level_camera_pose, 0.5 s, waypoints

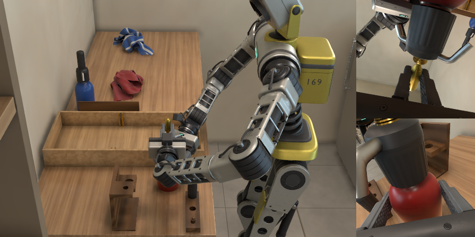R -31 976 1303, -47 36 -81, -86 0 50, 79. L -31 836 1299, 0 -10 100, -100 0 0, 17. Base. Camera 1070, 0 52 85, 100 0 0
R492744576453536419414500550079 L492709575500490600400500500017 B500500500

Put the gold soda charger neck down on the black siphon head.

R492744576453536420414500551070 L492710575500490599400500500013
